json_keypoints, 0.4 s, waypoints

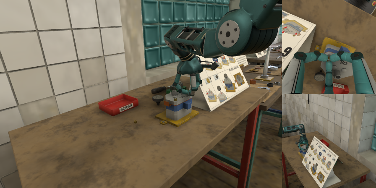R 517 -171 89, 0 0 -100, 4 100 0, 8, tips 0 -12 136, 10 6 135, -11 6 136. Base. Camera 70 353 346, 79 -51 -34, -56 -82 -8
{"arm": {"points": [517.4, -170.7, 208.9, 516.4, -184.7, 88.9, 517.4, -157.0, 88.9], "thumb": [0.0, -12.2, 135.6], "index": [10.0, 5.8, 135.0], "middle": [-10.9, 6.3, 136.4]}, "base": [0.0, 0.0, 0.000]}

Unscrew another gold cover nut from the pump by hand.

{"arm": {"points": [517.2, -170.8, 209.1, 504.1, -181.1, 89.0, 530.5, -159.8, 89.1], "thumb": [0.0, -15.7, 135.2], "index": [12.5, 7.3, 134.9], "middle": [-13.5, 7.6, 135.7]}}
